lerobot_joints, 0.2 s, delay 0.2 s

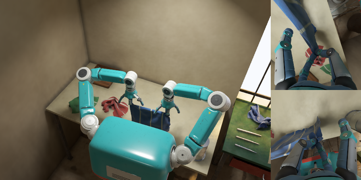R joints 134 52 -101 115 -52 72 53, 353 -102 241, 0 -1 -100, -91 -41 1, 0, tips 0 -6 123, 75 0 122, 0 6 124, -76 0 122. L joints 103 56 -64 119 -66 96 -80, 351 137 240, -1 0 -100, -98 -21 1, 0, tips 0 7 121, 76 0 122, 0 -4 119, -75 0 122. Torso joints 334. Base. Camera -667 -269 1460, 66 24 -71, 35 -94 0
{"right_j1.pos": 134.0, "right_j2.pos": 52.2, "right_j3.pos": -100.8, "right_j4.pos": 115.3, "right_j5.pos": -51.7, "right_j6.pos": 72.2, "right_j7.pos": 53.1, "right_grip.pos": 0, "right_thumb_x.pos": 0.0, "right_thumb_y.pos": -6.1, "right_thumb_z.pos": 122.7, "right_index_x.pos": 75.0, "right_index_y.pos": 0.0, "right_index_z.pos": 122.0, "right_middle_x.pos": 0.0, "right_middle_y.pos": 6.0, "right_middle_z.pos": 123.9, "right_ring_x.pos": -75.6, "right_ring_y.pos": 0.0, "right_ring_z.pos": 122.0, "left_j1.pos": 102.9, "left_j2.pos": 56.0, "left_j3.pos": -64.1, "left_j4.pos": 119.2, "left_j5.pos": -66.0, "left_j6.pos": 96.0, "left_j7.pos": -79.8, "left_grip.pos": 0, "left_thumb_x.pos": 0.0, "left_thumb_y.pos": 6.7, "left_thumb_z.pos": 120.5, "left_index_x.pos": 75.7, "left_index_y.pos": 0.0, "left_index_z.pos": 121.8, "left_middle_x.pos": 0.0, "left_middle_y.pos": -4.3, "left_middle_z.pos": 119.4, "left_ring_x.pos": -75.4, "left_ring_y.pos": 0.0, "left_ring_z.pos": 121.9, "t1.pos": 333.7, "forward.pos": 0.0, "left.pos": 0.0, "turn_left.pos": 0.0}

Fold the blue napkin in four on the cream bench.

{"right_j1.pos": 128.7, "right_j2.pos": 48.9, "right_j3.pos": -102.8, "right_j4.pos": 108.8, "right_j5.pos": -55.8, "right_j6.pos": 71.0, "right_j7.pos": 49.2, "right_grip.pos": 0, "right_thumb_x.pos": 0.0, "right_thumb_y.pos": 15.6, "right_thumb_z.pos": 107.2, "right_index_x.pos": 75.3, "right_index_y.pos": 0.0, "right_index_z.pos": 122.3, "right_middle_x.pos": 0.0, "right_middle_y.pos": -25.8, "right_middle_z.pos": 96.3, "right_ring_x.pos": -75.9, "right_ring_y.pos": 0.0, "right_ring_z.pos": 121.9, "left_j1.pos": 98.9, "left_j2.pos": 54.0, "left_j3.pos": -66.7, "left_j4.pos": 113.1, "left_j5.pos": -72.3, "left_j6.pos": 95.2, "left_j7.pos": -86.1, "left_grip.pos": 0, "left_thumb_x.pos": 0.0, "left_thumb_y.pos": -9.4, "left_thumb_z.pos": 109.4, "left_index_x.pos": 76.1, "left_index_y.pos": 0.0, "left_index_z.pos": 121.6, "left_middle_x.pos": 0.0, "left_middle_y.pos": 17.4, "left_middle_z.pos": 102.4, "left_ring_x.pos": -75.8, "left_ring_y.pos": 0.0, "left_ring_z.pos": 121.8, "t1.pos": 333.7, "forward.pos": 0.0, "left.pos": 0.0, "turn_left.pos": 0.0}
